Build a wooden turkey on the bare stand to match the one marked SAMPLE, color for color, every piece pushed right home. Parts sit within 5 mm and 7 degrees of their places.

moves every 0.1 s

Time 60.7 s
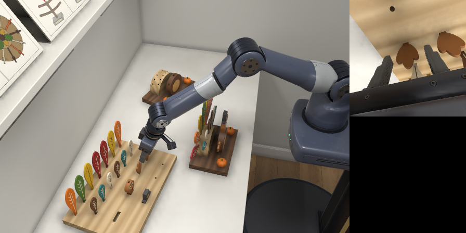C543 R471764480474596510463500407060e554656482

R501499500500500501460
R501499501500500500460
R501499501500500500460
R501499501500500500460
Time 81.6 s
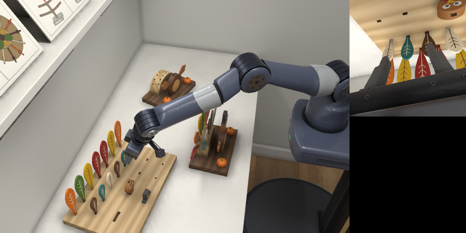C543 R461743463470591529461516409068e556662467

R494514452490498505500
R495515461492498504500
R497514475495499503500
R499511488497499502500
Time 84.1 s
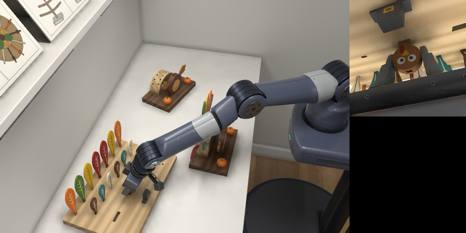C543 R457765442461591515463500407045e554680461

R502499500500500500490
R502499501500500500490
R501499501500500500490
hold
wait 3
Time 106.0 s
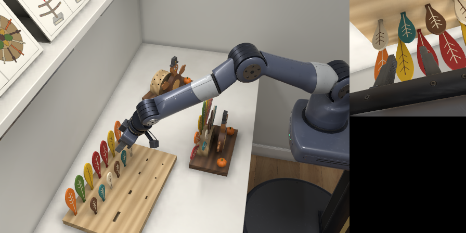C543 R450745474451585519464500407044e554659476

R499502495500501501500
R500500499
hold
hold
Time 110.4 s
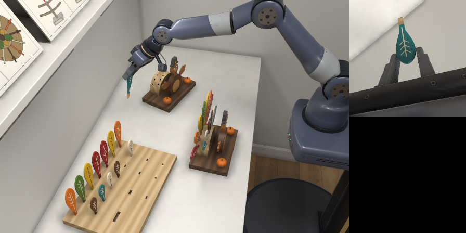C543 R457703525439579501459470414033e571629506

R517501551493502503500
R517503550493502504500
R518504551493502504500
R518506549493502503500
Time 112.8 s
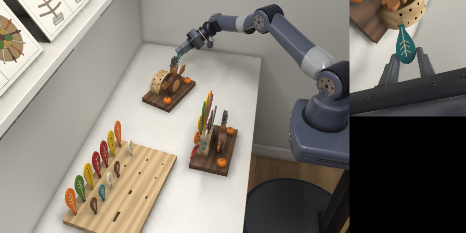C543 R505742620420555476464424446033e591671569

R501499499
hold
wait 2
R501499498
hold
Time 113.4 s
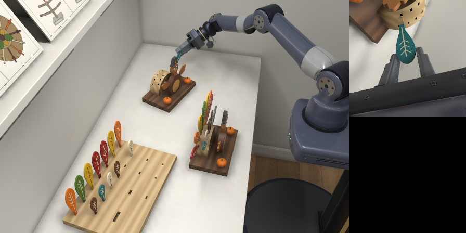C543 R505742620420555476464424446033e591670569

R501498498
hold
hold
hold
R498501498
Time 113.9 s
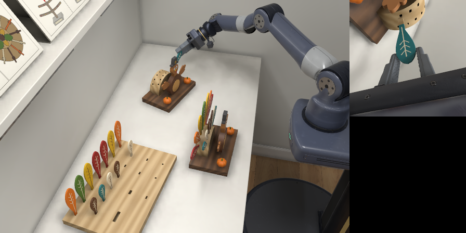C543 R505741620420555476464424446033e591670569

R496503497500501499500
R495504496
R497503495
R498504494
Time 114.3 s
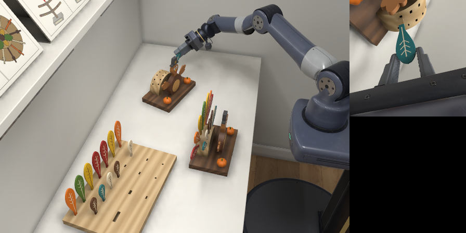C543 R503743618420556477462424446033e590671568

R498504494
R498502496
hold
R501499499
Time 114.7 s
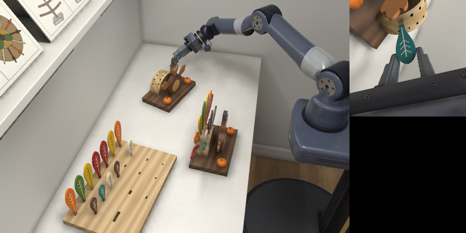C543 R502745617421556477462424446033e589671568

hold
R501499499
R499502497
R497505494
R496506492
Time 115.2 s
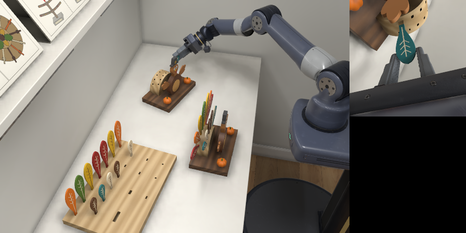C543 R502746616420556477462424446033e588671568

R497505493
R499502495
hold
hold
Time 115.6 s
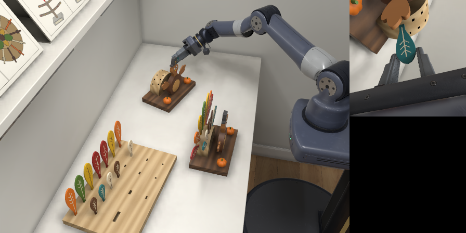C543 R501747615420556477462424446033e588671567

hold
R500500498500500500510
R500500499500500500504
hold
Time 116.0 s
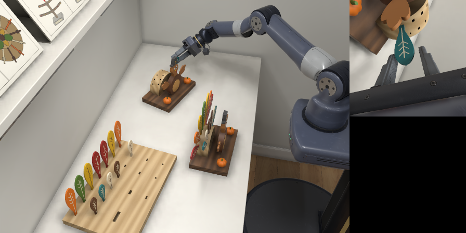C543 R501747614420556477462424446037e588671567

R502497501
R505492505
R508485511500499500507
R509476515
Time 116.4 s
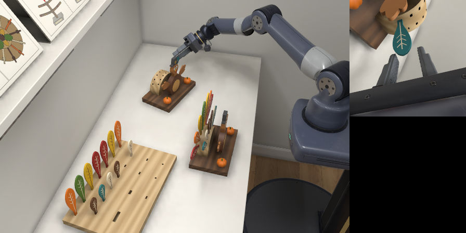C543 R503743618421556476463424446042e589671568

R507469515501500499500
R497460506503499498500
R488455494504498497500
R482459478505498496500
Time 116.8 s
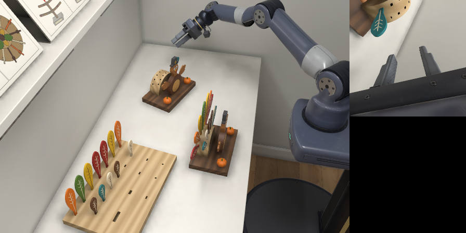C543 R500727619423560478461428442044e590664566

R479467466506498495500
R479477457506497495500
R480485453506497495500
R481492452506497495500
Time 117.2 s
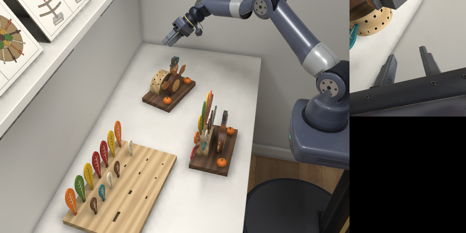C543 R490718601429567481458437435044e585648555

R482497450507497495500
R483500449507497494500
R484502449507497494500
R485505450507496494500
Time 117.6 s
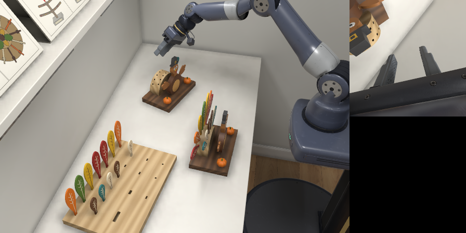C543 R482719579436575485456448427044e580638542

R485506449507496494500
R486508450507497494500
R486508450508497494500
R486510451508497494500
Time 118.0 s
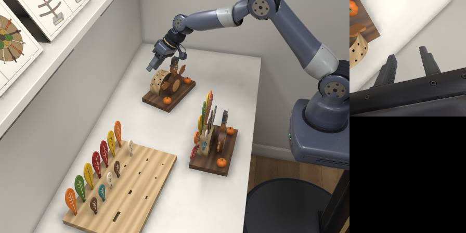C543 R475723557444582491456461419044e575634529

R487511451507497494500
R487512450507497493500
R487512451507496494500
R487513451507496494500
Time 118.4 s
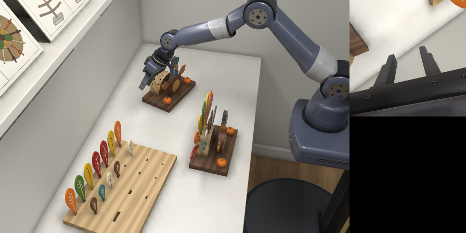C543 R469728536452588497458474413044e568635517

R488513452507497494500
R487513451507497494500
R488515451507497495500
R488515451506497495500
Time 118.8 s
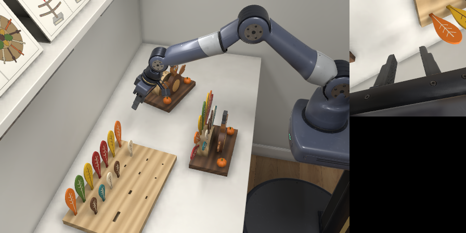C543 R463735515460592504460487409044e561641504

R488515452506498495500
R488516452506498496500
R489516454505498497500
R490515459504498497500
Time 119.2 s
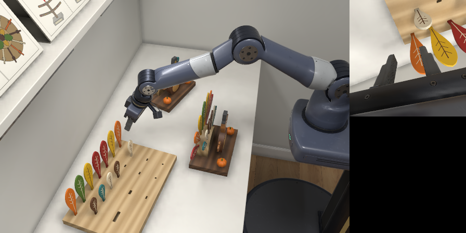C543 R457742494466593511462497408044e555652492

R492513466503498497500
R495509478
R498506487501499499500
R499503495
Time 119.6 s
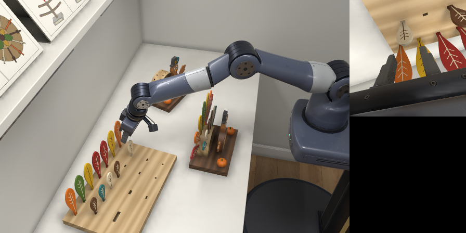C543 R454746486468594513463500407044e552661485

hold
R501499500
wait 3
R501498502
hold
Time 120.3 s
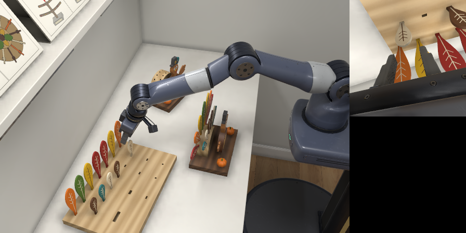C543 R454746485469594513464500407044e552662485

hold
hold
R502504501500500501500
R503508501
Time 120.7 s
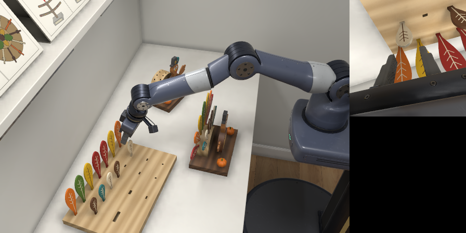C543 R454748486468594513464500407044e552662485

R502510501500500501500
R501511501
R502512501
R502512501
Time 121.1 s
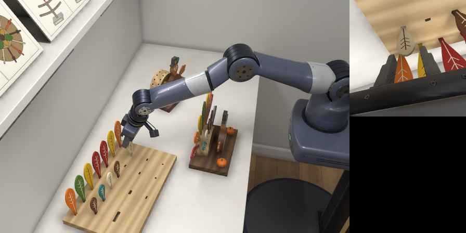C543 R454752486467594513464500407044e551663485

R501509501
R501506501
R501503501
hold
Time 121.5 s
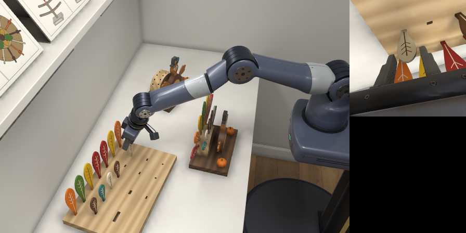C543 R454755486467594513464500407044e551666485

hold
R501499500500501501478
hold
R501499501500500500500
hold
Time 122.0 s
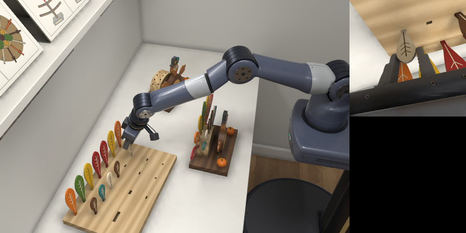C543 R454756486467593513463500407033e551665485

R501499501
hold
hold
R501489501
R502479500501500501500
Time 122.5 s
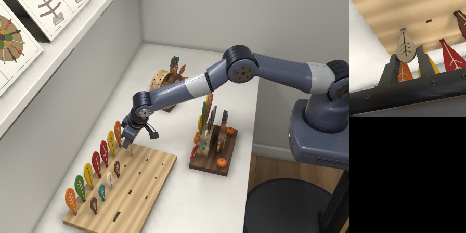C543 R454753486467593513463500407033e551665485

R502471500
R502469503
R505471520498501501500
R509477538497502501500
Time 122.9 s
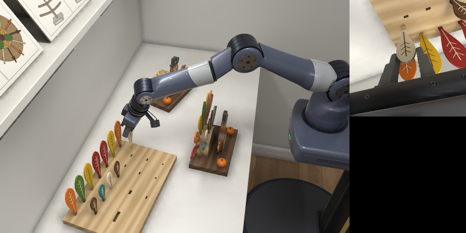C543 R455742489466593513463499407033e554656486

R512481549496502502500
R513485550496502502500
R514486552495502502500
R513487553495502502500
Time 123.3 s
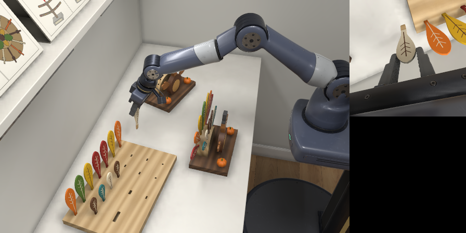C543 R461735513463593507460491409033e559645499

R513488554494503503500
R514489551494503503500
R514489552494502503500
R514490552494502503500
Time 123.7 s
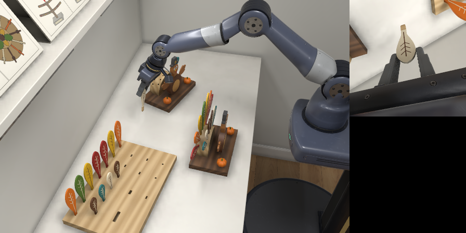C543 R467730536459591501457481412033e564640512

R515491553494503503500
R515491552494503503500
R515492552494503503500
R515492552494503503500
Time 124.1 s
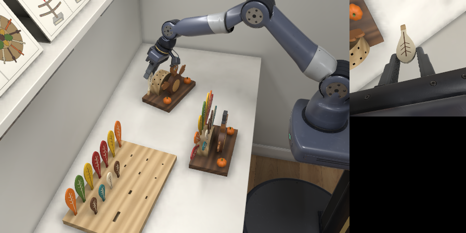C543 R474727558455589494454471416033e569639525

R516493552494503503500
R516494552494503503500
R517495552494503503500
R518496552494502503500
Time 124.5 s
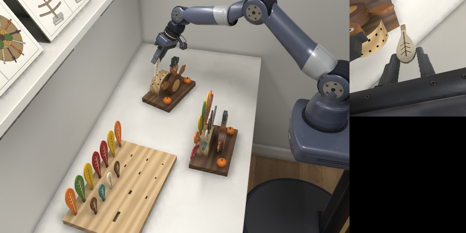C543 R480725578451587489452463420033e573644538

R519497551495502503500
R520499550495503502500
R521502549495503502500
R523506547496502503500
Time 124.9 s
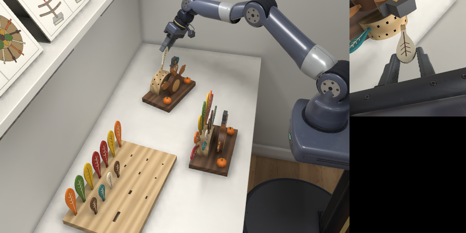C543 R490725603447583484451454426033e578654552

R524512536497501502500
R523516524497501501500
R517515511498501501500
R511511502499501501500
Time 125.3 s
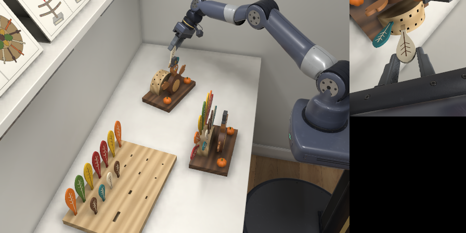C543 R498731611445581481451450428033e582660559

R505505498
R502501498
hold
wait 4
R500499498
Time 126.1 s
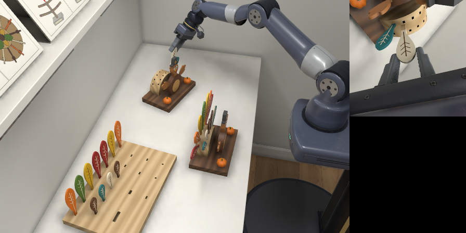C543 R499733611445581481451450429033e583659559

hold
hold
hold
R500501498
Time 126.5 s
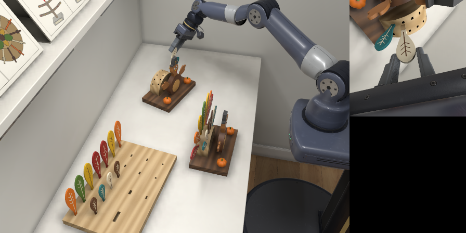C543 R499733611445581481451450429033e582659559

R499504497501500500500
R498506496
R498506496
R499506495
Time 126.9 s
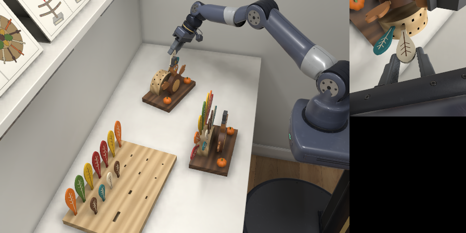C543 R497736609445582482451451428033e582660559

R499506496
hold
hold
R501499499
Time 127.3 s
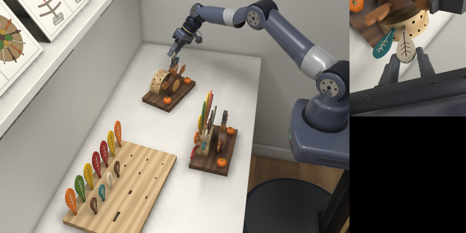C543 R497737609445582482451451428033e581660559

hold
hold
R500503497
R498507495
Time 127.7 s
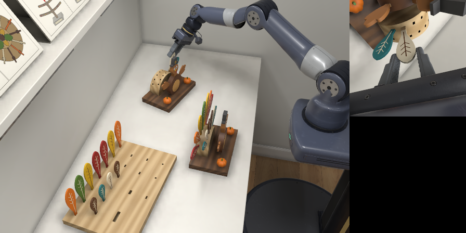C543 R497738608445581482451451428033e581660558

R498508495
R498506496
R499503497
hold
hold
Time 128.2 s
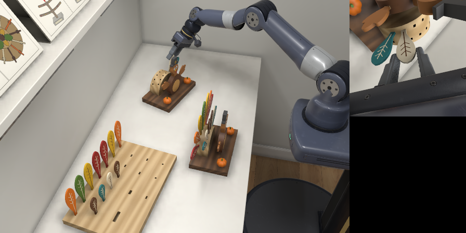C543 R496740607445581482451451428033e580661558

R501501498500499500510
R501500498500500500504
R501499500500500500500
R502497501
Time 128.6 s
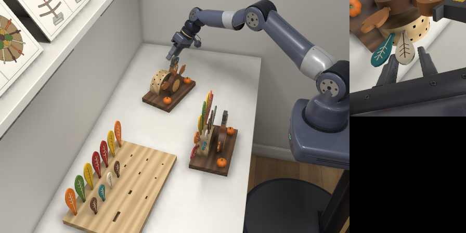C543 R496741607445582482451451428037e580661558

R503491503
R505484506500500500507
R507476509
R505472509501500500500
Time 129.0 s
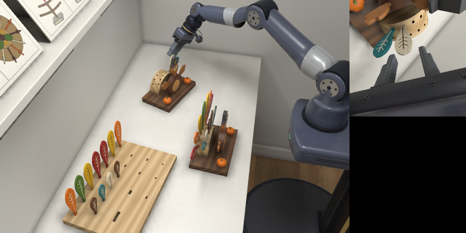C543 R497736609445582482451451428042e581660559

R491473499503499500500
R475478488504498499500
R470485483504498498500
R475492485504499499500
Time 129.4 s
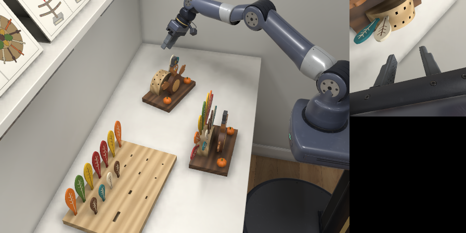C543 R489726607447583485452455425044e578660555

R483495489503499500500
R489497492
R495498496
hold
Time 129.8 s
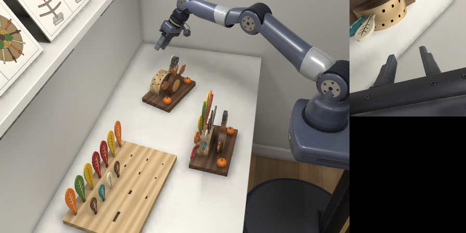C543 R484725603447584486452457423044e575662553

hold
hold
B500502500
B500507500
B500514500
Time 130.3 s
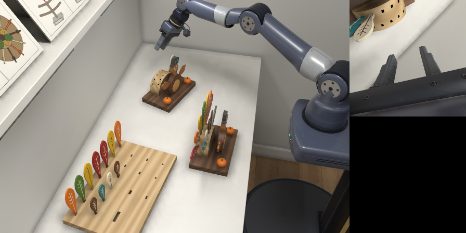C543 R483725603447584486452457423044e574662552

B500521500
B500529500
B500536500
B500541500
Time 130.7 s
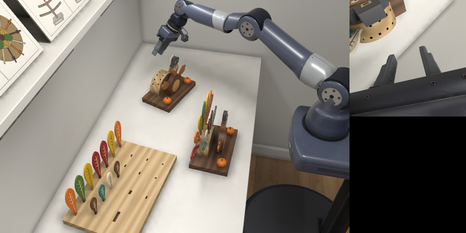C543 R480724591447584486452457423044e572662540

B500548500
B500553501
B500558501
B500562500
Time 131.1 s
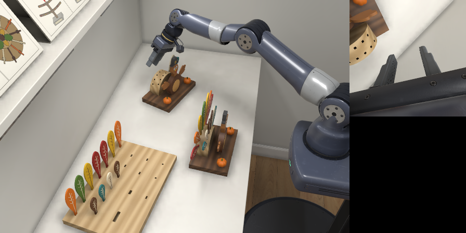C543 R475725568447584486452457423044e566662518

B501565500
B501568501
B500572501
B500572500
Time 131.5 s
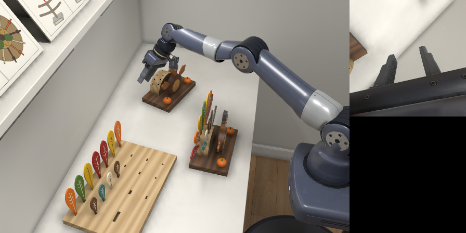C543 R468725540447584486453457423044e559662490

B500572500
B500572501
B500572501
B500570500
